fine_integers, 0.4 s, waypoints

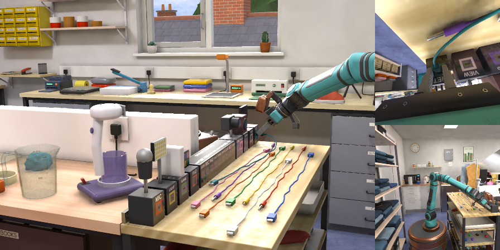R 795 -234 51, 66 24 -71, -34 94 0, 24. Base. Camera -343 1385 471, 68 -70 -19, -72 -69 -3
79460,-23427,5103,-4125,23281,1702,2385,0,0,0

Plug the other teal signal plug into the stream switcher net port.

79222,-23555,5611,-4121,23301,1722,2856,-35,-1,-6
